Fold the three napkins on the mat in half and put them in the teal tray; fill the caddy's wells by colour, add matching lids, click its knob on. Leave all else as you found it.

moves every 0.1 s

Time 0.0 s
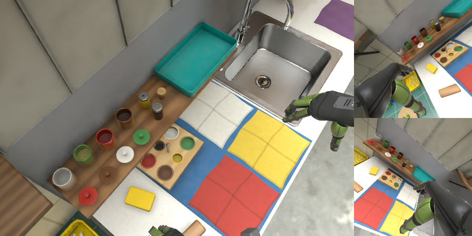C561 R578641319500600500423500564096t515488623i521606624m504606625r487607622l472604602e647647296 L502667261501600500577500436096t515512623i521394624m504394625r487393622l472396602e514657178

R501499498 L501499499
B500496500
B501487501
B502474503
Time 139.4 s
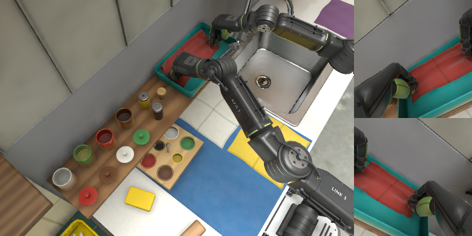C561 R536688435475596507423476559000t514543624i522552626m504549625r487551621l473553610e639667398 L508689399487596523577524441000t515457624i521447626m504450625r487450622l473447609e571662307

hold
B503500500
B505500500
B504500500
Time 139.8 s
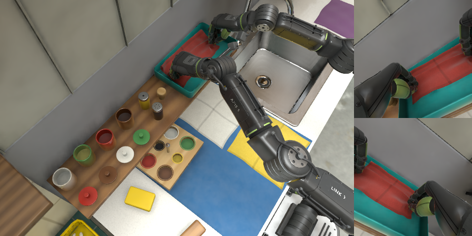C561 R536688436475596507423476559000t514543624i522552626m504549625r487551621l473553610e639667398 L508689400487596523577525441000t515457624i521447626m504450625r487450622l473447609e571662308

R502500499
hold
hold
L504498496
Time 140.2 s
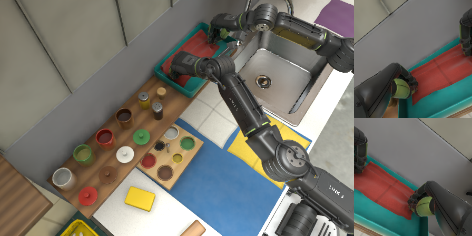C561 R536688436475596507423476559000t514543624i522552626m504549625r487551621l473553610e639667399 L507689400487596523577525441000t515457624i521447626m504450625r487450622l473447609e570662308

hold
hold
hold
hold
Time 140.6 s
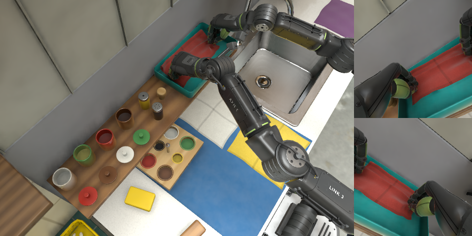C561 R535688436475597507423476559000t514543624i522552626m504549625r487551621l473553610e638667399 L507689400487596523577524441000t515457624i521447626m504450625r487450622l473447609e570662308

hold
Li500502499
R503497498 L503497498
R503493498e497494496 L502494498e502497505
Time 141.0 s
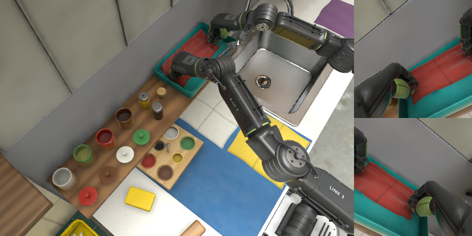C561 R535687436475597507423476559000t514543624i522552626m504549625r487551621l473553610e638667399 L507688400487596523577524441000t515457624i522447626m504450625r487450622l473447609e570662308

R502492498e497493497 L502492498t500498499e502495504
L502495498e502497504
hold
hold
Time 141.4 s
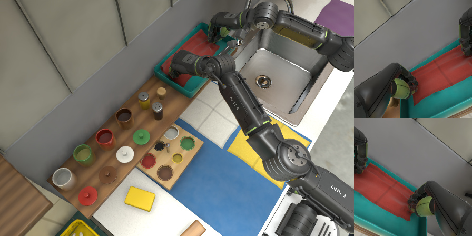C561 R535686436475597507423476559000t514543624i522552626m504549625r487551621l473553610e638665399 L507687400487596523577524441000t515457623i522447626m504450625r487450622l472447609e570660308

hold
hold
hold
Rt500500499i500500499m500502500r500502500l499502500 L502499499t500500499i500501500m500498500r500498500l500498500
Rt500493500i501505500m500507500r500507500l500505500 Lt500506500i500495500m500493500r500493500l499494501
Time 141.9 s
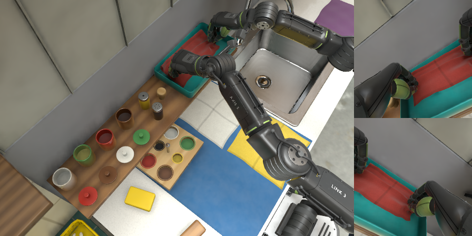C561 R535686436475596507423476559000t515543623i522553625m504550625r487552621l472554610e638665399 L507687400487596523577525441000t515457623i522447626m504449625r487448622l473446609e570659308

R502499498t500491500i500506500m500508500l499507500 L502500499t500509500i500493500m500492500r500492500l500493500
R501500498499500501500t500488501i499510501m500511501r500509500l500506499 L501500499501500500500t500511501i500490500m500490501r501492499l500493500
R500500498t500493500i499507500l500506500 L501500500i500494500r500494500l500493500
R501500498t500493500i499507500m500507500r500507500l500508500 L502500500501500499500t500507501i499494500m500493500r500493500l500492500
